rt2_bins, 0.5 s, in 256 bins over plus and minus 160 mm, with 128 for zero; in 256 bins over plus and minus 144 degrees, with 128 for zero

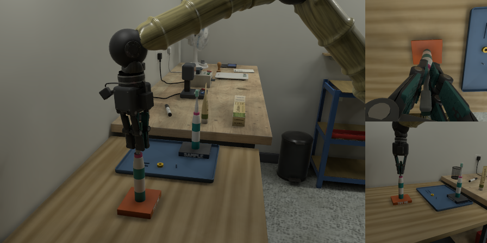R 849 -109 189, -5 4 -100, -57 -82 0, 7. Camera 793 611 514, -8 -93 -35, -100 8 1

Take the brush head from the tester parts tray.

0 128 128 114 128 128 128 255
